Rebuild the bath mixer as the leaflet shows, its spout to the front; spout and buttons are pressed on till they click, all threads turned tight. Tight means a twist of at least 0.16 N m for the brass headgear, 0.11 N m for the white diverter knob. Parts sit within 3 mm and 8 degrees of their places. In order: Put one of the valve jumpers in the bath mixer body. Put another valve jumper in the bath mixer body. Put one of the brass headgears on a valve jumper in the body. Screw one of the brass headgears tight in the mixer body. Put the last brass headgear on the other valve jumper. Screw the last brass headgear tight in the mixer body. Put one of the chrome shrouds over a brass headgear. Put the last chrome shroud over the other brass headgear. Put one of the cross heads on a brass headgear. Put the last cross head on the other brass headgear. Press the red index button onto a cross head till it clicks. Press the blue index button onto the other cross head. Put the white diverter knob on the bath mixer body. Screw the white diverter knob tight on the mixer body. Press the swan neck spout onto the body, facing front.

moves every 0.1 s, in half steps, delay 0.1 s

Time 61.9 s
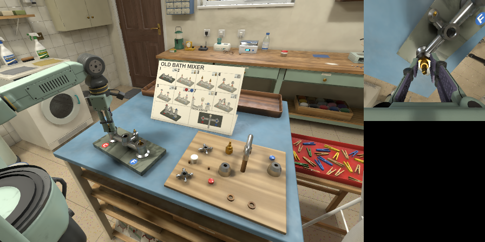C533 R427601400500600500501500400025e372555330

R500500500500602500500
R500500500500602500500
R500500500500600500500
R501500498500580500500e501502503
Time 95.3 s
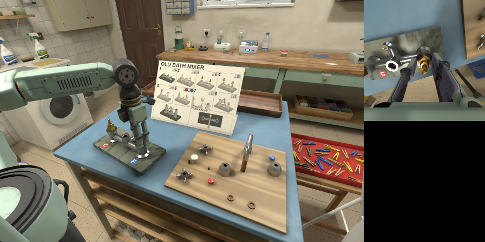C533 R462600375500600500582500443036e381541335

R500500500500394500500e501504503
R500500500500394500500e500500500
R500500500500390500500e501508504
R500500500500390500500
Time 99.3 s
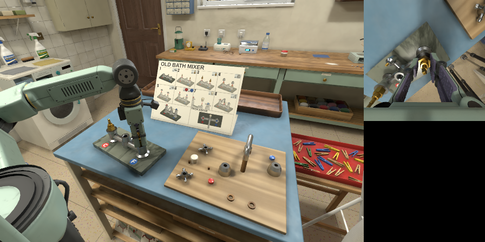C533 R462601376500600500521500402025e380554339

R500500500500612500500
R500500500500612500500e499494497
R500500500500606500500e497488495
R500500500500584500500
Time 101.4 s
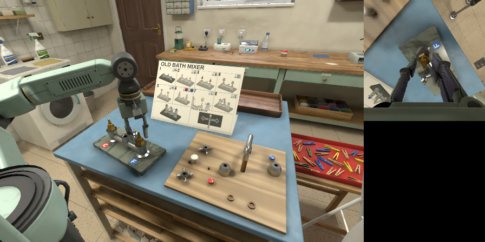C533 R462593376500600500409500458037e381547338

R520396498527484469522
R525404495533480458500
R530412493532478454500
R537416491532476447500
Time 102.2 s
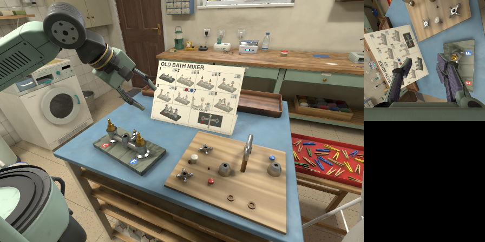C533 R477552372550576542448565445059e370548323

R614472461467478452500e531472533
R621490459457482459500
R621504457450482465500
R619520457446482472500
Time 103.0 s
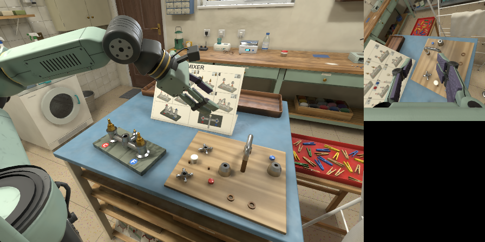C533 R521556357572566522498534406059e389536340

R544630483466484500500
R532636485472484501500
R525628489476486503500
R517614493482490503500
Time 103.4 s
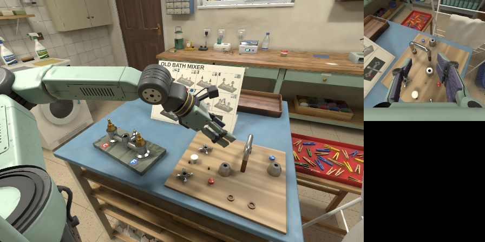C533 R532582353572568514510510401059e397540349

R510592495489494503500
R504564495
R501542496497498501500
R500520500
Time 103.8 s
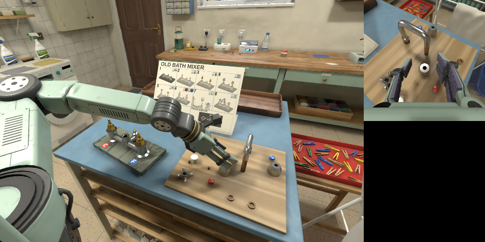C533 R535602352570571511515500401059e402546354

hold
hold
hold
R498508499
R498516499
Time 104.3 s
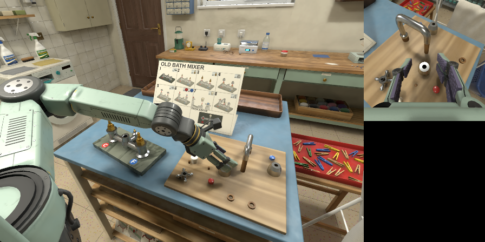C533 R535604352570571511516500401059e403547355

R500526500
R500534500
R501534498
R499530497
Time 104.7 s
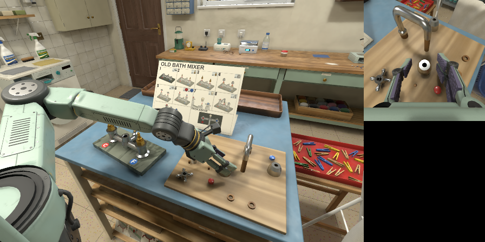C533 R534609352570571511516500401059e403551356

R500520500
R499512502
hold
R500502500
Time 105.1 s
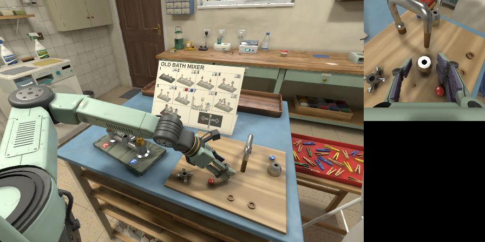C533 R534614352570571511516500401059e403554357

R500502500500500500460
R500500500500500500460
R500500500500500500460
R500500500500500500460
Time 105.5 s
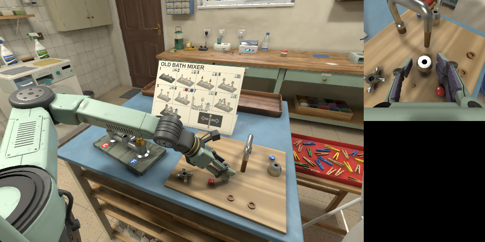C533 R534614352570571511516500401050e403555357

R500500500500500500460
R500500500500500500461
hold
hold
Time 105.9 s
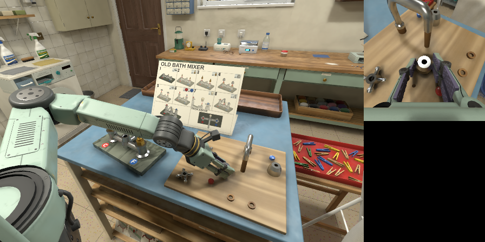C533 R534614352570571511516500401038e403555357

hold
hold
R500486500
R497468501500498500500e499470491
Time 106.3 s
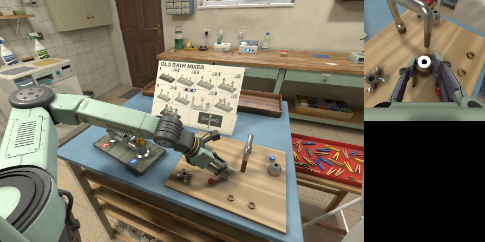C533 R534614352570571511516500401038e403555357

R493442508504490501500e499450485
R489418520508480502500e494438479
R481406532512468502500e494456481
R472404546515458501500e497468484
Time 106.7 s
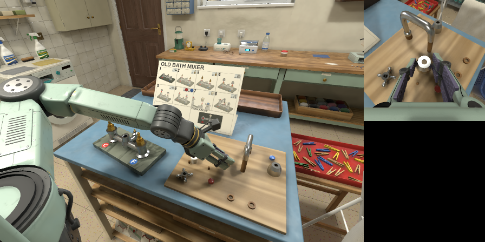C533 R533600355567571521526504404038e402543353

R462408559517450499500e492482491
R453420567516450497500e490490491
R439434579515452494500e475488479
R425446587513452494500e464506482
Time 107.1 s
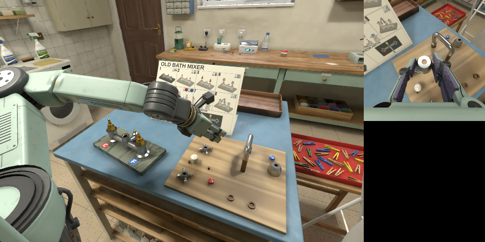C533 R525584365557567547554512417038e401541351

R414464590508456494500e457528484
R406480589504458495500e449528477
R394488585504460495500e443518462
R387494577502462494500e442512454
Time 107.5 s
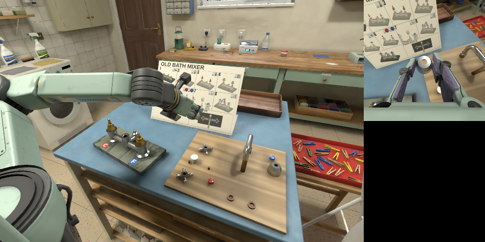C533 R504575386539562568580513442038e388545344

R383498563500462494500e441512449
R376500550497462495500e441518447
R373500534497462495500e443516442
R370500523497462495500e445514436
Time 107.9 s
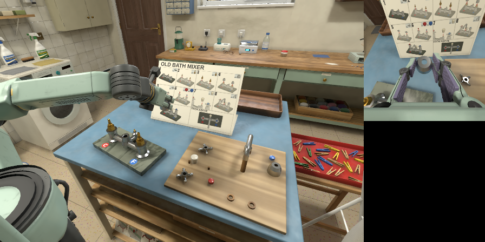C533 R478574399522561576594509466038e375549332

R368502512496460494500e451508431
R368502505494458494500
R372504498491452495500
R380510494487446494500
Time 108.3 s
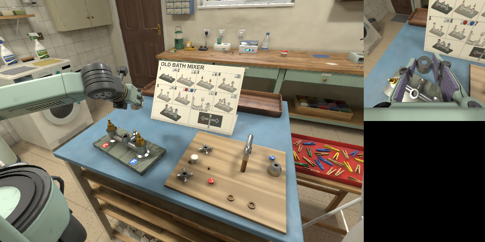C533 R453575401505562578599504491038e367550320

R393522492487440494500
R414536493487440494500
R447556493490458497500e506478502
R480570498496482499500e503496503
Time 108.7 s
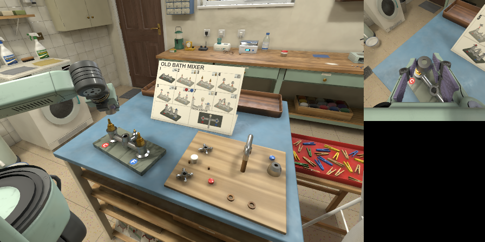C533 R429581399475570567593500536038e366547315

R498558499
R503536499
R503516499498500499500
hold
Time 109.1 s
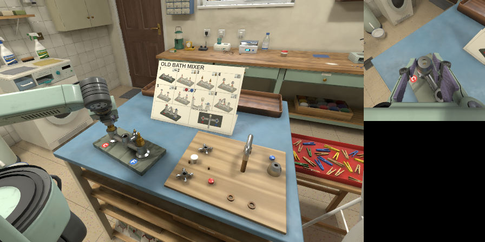C533 R428591399472570565592500539038e365549315

hold
R500500500
hold
R501504498
R501508498499500502500
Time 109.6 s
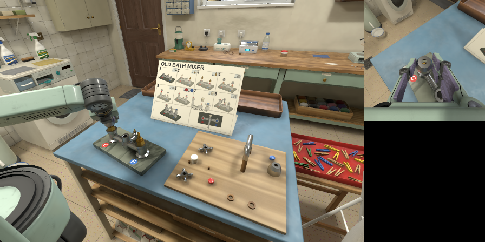C533 R428591399472571565592500539038e365550316

R500510500
R500510500
R500510500
R500510500
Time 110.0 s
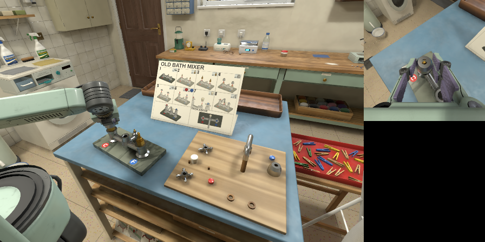C533 R428594399472571565592501539038e366550316

R500510500
R501510498
R501510498
R500510500
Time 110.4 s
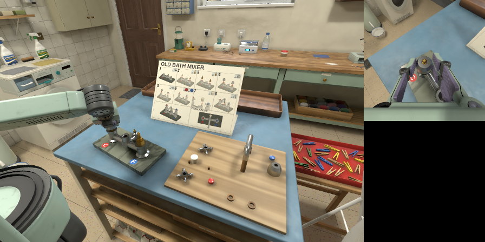C533 R428596398472571565592501539038e365551316

R500510500
R500508500
R500506500
hold
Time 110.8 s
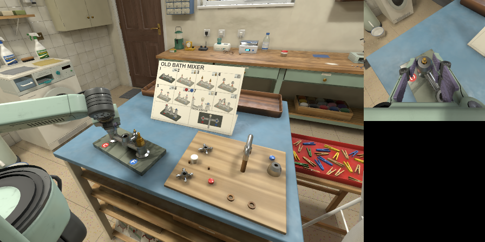C533 R428598399472571565592501539038e365552317

hold
R500500500500500500518
hold
hold
hold
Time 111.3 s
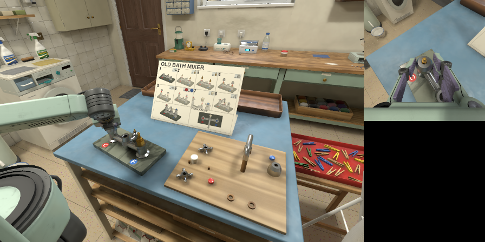C533 R428598399472571565592501539047e365552317

hold
hold
hold
hold
R500486500
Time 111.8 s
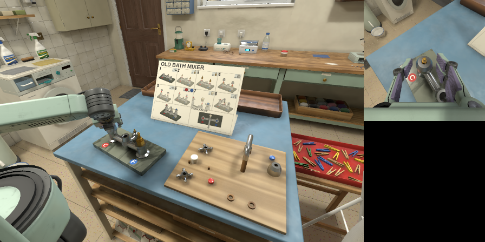C533 R428598399472571565592501539056e365552317

R502468501
R506440500501502498500
R515418501501508496500
R544412502506520494500
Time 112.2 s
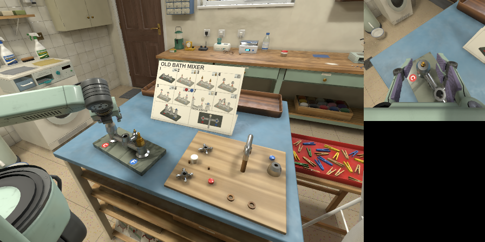C533 R429586399475571566593499537056e366548315

R577422502511534491503
R604436502514540490500
R614452497512538489500
R623464492510534489500
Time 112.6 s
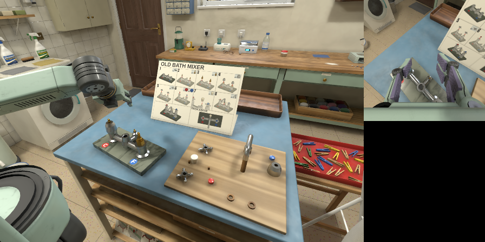C533 R446573399495566575599491515059e367547317

R626474488506532487500e535494554
R630484483504530489500
R631490480501528490500
R633494474501526490500
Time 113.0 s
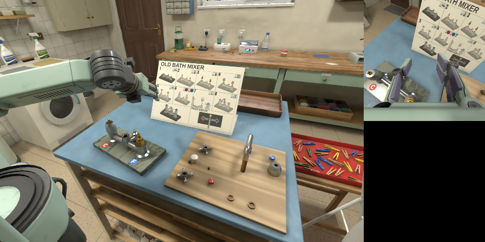C533 R477567395520563575598483489059e378545333

R629496471499524489500
R629498464499526489500
R624500461499526489500
R623500452499524491500
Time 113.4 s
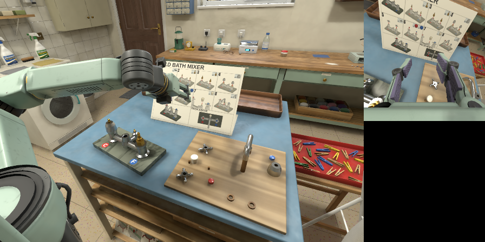C533 R505567388537561570593476472059e393544347

R622500443498524493500e579488547
R615502439498524493500e577490540
R615504432498526493500e581492537
R612510427500526494500
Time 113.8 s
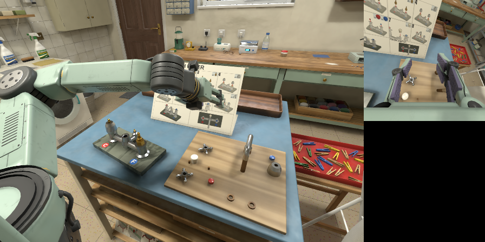C533 R531567375552560561585471456059e411541356

R608516426501524496500
R606528425504524499500
R603542428510524503500
R598560437514522509500e617524521
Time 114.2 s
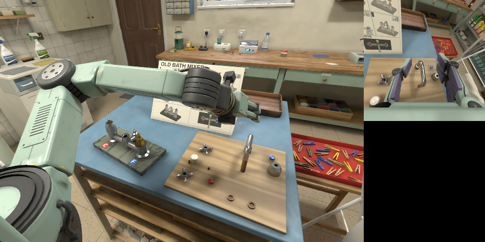C533 R551572362561558554577472443059e427540361

R593576446518518514500e625536518
R583590460524516518500
R567594474524512518500
R548588482518508514500
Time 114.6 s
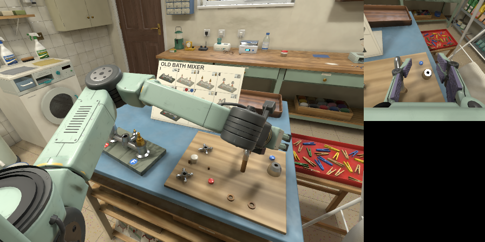C533 R572591351561558555571492430059e458546364

R531578489513506511500
R514558496
R502536501
R497518501
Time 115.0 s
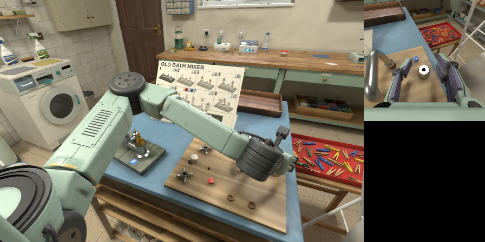C533 R576604349560557556569499428059e466551364

hold
hold
hold
R500506500501500503500
R500514500
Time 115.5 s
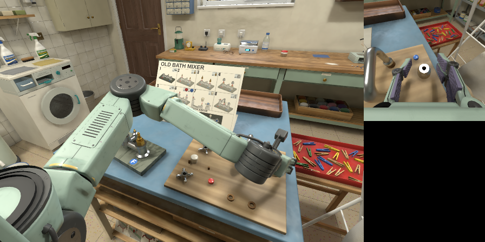C533 R576604349560557556569499428059e466552364

R500526500e506506500
R499534502
R500534500
R501530498
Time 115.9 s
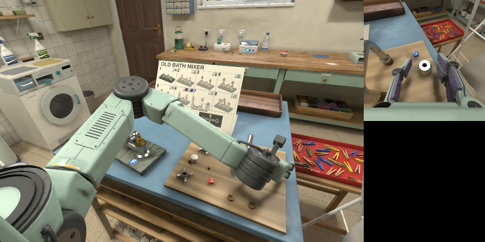C533 R576611349559557557569500428059e467554364

R500520500
R500512500
hold
R500502500
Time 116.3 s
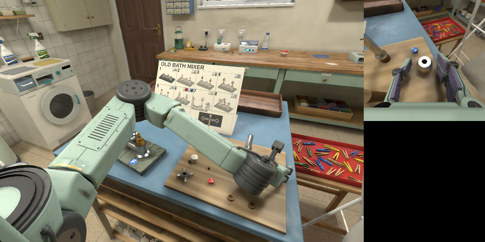C533 R576614349559557557569500428059e468556364

R500500500500500500460
R500500500500500500460
R500500500500500500460
R500500500500500500460
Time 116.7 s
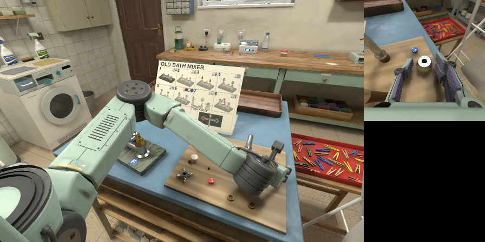C533 R576614349559557557569501428045e468556364

R500500500500500500460
R500500500500500500490
R500500500500500500490
R500500500500500500490
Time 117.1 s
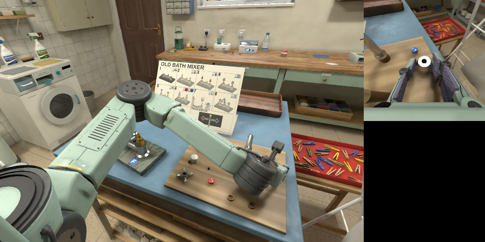C533 R576614349559557557569500428038e468556364

hold
hold
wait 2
R500488500
R500468500
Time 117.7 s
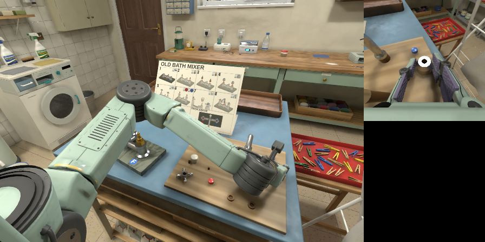C533 R576614349559557557569500428038e468556364

R499438502e489458494
R497410503500502500500
R491388510500508500500
R480384523504514501500
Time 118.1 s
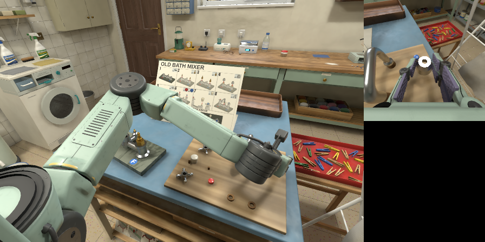C533 R576602349559557556569500427037e465549363

R462396546510520503500e405484509
R447414571515524507500e386500509
R440442594520520511500e387492499
R434464605527512515500e402488491
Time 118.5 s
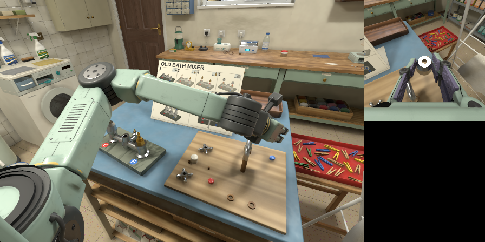C533 R567578361565556551556509418037e440542364

R427480609529506520500e415514496
R420492602528504524500
R408498594527500528500
R396496580526498530500e423492477
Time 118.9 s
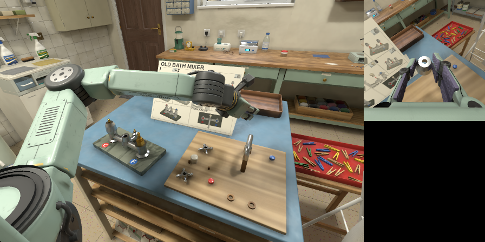C533 R553575381561555557549531418037e427543362

R388498560522498530500e420506476
R380502545518498529500
R372502532515500530500
R370500519510502528500
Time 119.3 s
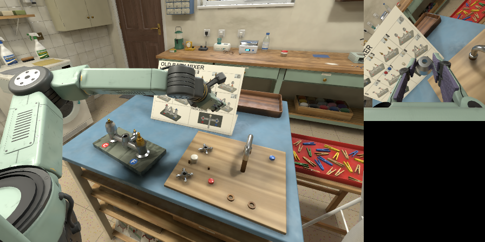C533 R525574395547557568539556427037e404541353

R367502507502504526500
R371504496495508522500
R374504486487514515500
R379504477479520508500
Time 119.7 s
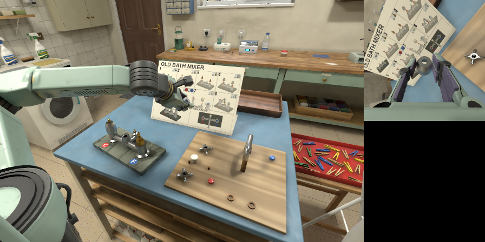C533 R497575396540564566525562425037e381542335

R392506469469526498500
R409506464461530490500
R424506463457532484500
R439506461457534478500
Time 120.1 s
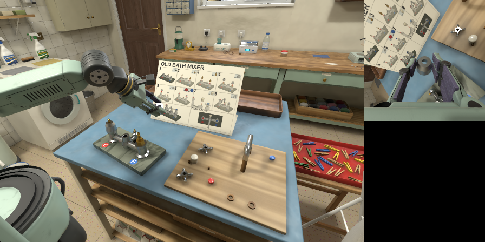C533 R475576389553574541510543410037e366558321

R448506458456534473500
R455508458459532470500
R459516459458532467500
R466528464462528469500
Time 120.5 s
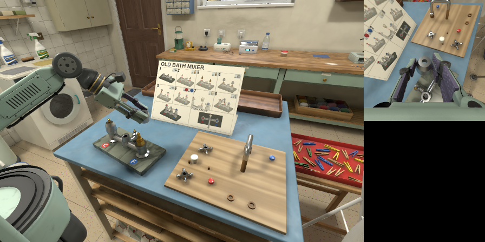C533 R464577380573568505493514401037e364578318

R478550476475518479500
R493566489488508492500
R499558496
R501538498
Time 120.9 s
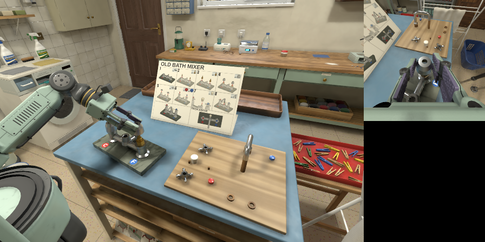C533 R460588376581557486483501401037e365592316

R500516500
hold
hold
hold
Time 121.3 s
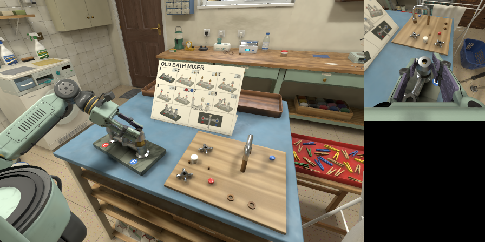C533 R460591376581557486483500401037e365593315

R500502500498502499500
R499504502496502501500
R501508503
R501508503
R500510500
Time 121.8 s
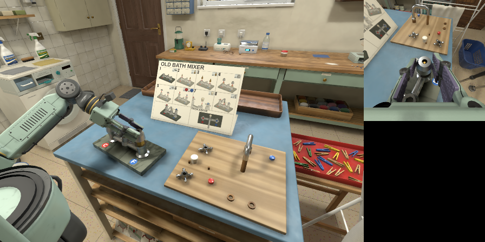C533 R460592376580557484482498402037e366593316

R500510500
R500512500
R500512500
R500510500
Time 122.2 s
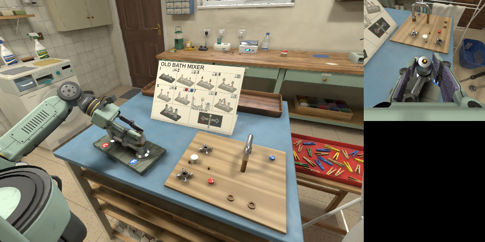C533 R460594376580557484482498402037e366594316

R500510500
R500512500
R500510500
R498506499
